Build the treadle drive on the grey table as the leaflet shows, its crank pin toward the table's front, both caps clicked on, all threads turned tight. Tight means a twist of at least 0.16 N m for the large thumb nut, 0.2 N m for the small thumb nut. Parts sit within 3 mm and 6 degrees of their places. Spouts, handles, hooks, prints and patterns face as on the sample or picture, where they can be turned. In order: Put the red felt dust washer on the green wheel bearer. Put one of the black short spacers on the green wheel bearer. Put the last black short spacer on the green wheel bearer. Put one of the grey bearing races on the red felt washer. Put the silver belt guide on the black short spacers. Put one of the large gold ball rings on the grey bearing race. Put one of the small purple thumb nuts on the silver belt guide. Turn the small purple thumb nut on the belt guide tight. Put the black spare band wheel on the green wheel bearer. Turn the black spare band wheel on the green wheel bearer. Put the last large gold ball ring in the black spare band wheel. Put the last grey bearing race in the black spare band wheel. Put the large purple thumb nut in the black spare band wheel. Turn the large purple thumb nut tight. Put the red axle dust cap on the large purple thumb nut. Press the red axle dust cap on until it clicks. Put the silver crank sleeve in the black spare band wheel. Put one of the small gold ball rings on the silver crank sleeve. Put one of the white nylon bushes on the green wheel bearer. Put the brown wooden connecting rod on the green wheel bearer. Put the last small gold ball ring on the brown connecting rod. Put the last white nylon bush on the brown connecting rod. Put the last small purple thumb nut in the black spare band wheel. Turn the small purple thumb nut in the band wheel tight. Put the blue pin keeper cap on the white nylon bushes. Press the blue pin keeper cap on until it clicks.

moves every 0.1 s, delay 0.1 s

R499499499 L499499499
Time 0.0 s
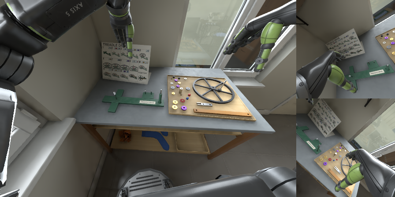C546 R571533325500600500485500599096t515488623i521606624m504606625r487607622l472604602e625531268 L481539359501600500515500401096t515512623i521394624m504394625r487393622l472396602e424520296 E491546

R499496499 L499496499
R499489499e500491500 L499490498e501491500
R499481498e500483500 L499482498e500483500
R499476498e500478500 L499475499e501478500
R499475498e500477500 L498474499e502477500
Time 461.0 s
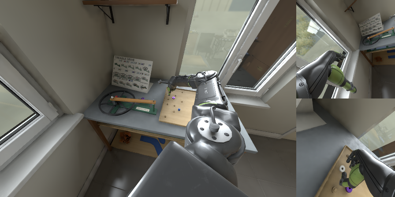C542 R547648431500600500523500597020t516522606i517572608m506544574r490540566l478539560e565562345 L420528210490596525535527410096t515512623i521394624m504394625r487393622l472396602e401545139 E452542

R500513500
R500509499
hold
hold
hold
hold
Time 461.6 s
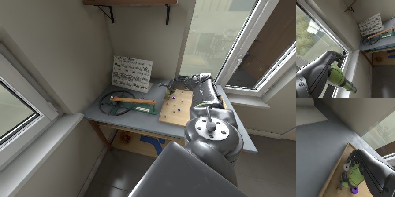C542 R547653431500600500523500597020t516522606i517571607m506544574r490540566l478539560e563564346 L420528210490596525535527410096t515512623i521394624m504394625r487393622l472396602e401545139 E452542

hold
Rt501505500i500495500
R501499500
hold
Ri501495500
Rt500501500
Rt500501500i500495500
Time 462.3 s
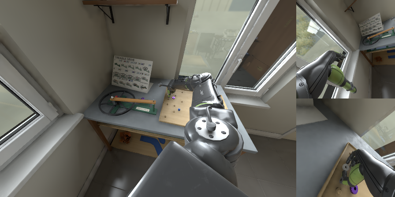C542 R547653431500600500523500597012t517527606i518565607m506543574r490540566l478539560e563564346 L420528210490596525535527410096t515512623i521394624m504394625r487393622l472396602e401545139 E452542

Rt500503500i500495500
Rt500499500i500499500
Rt500502499i500498499m500500498r500500498l501500498
Rt501503498m500500497r500500497
Rt501505499i501496499m500500497l501500497
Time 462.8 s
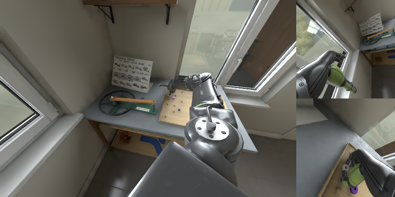C542 R547653431500600500523500597010t517528606i518563607m506543573r490540565l479539559e563564346 L420528210490596525535527410096t515512623i521394624m504394625r487393622l472396602e401545139 E452542

Rm500500497r500500497
Rm500500497r500500497l500500497
Rm500500497r500500497
Ri500496498m500500497r500500497l500500498
R500495500m500500497l500501498
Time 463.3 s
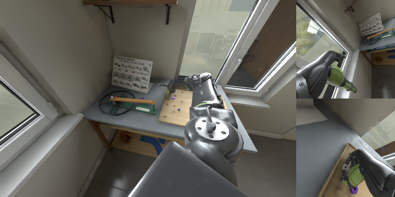C542 R547653431500600500523500597009t517529607i518563608m506544568r490540561l479539555e563564346 L420528210490596525535527410096t515512623i521394624m504394625r487393622l472396602e401545139 E452542

R500490499
R499480499t500503498m500501498r500501498l500501498
R497472497
R494473492500498500500
R490479486500495500500m500500499r499502499l500501499
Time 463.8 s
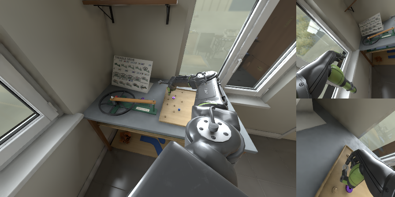C542 R547645431500600500523500597009t518530607i518563608m506544565r491540558l479540553e567561344 L420528210490596525535527410096t515512623i521394624m504394625r487393622l472396602e401545138 E452542

R485483479500490500500
R481484474500485500500
R477483469499483500500
R474482465499482500500
R474481464499481500500
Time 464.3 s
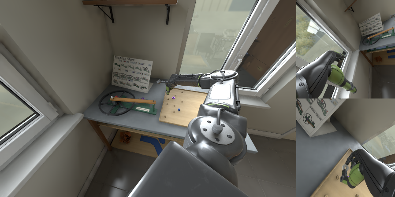C542 R537634417500600501498499600009t518530607i518563608m506544564r490542557l478541552e582556335 L420528210490596525535527410096t515512623i521394624m504394625r487393622l472396602e400545139 E452542

R474480464499481500500
R474481465499482500500
R473482465499482500500e513501487
R473481465499482501500e511503488 Le500500499
R474481465499482500500
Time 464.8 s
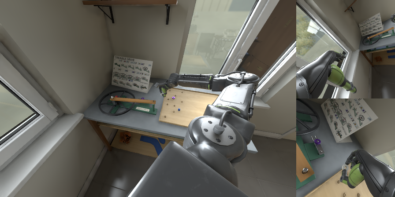C542 R523623397501600501463500593009t518530607i518563608m506544564r490542557l478541552e590555327 L420527210490596525535527410096t515512623i521394624m504394625r487393622l472396602e400545139 E452542

R475482468499483500500
R478486471499485500500
R484488478499489500500
R489492485499492500500
R494496493
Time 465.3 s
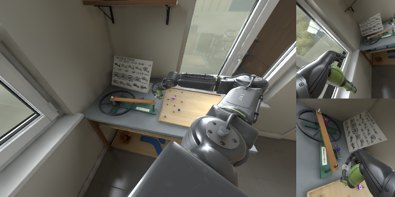C542 R513616383501600501441500581009t518530607i518563608m506544564r490542557l478541552e592555325 L420528210490596525535527410096t515512623i521394624m504394625r487393622l472396602e401546139 E452542

hold
hold
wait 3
R499500501
hold
hold
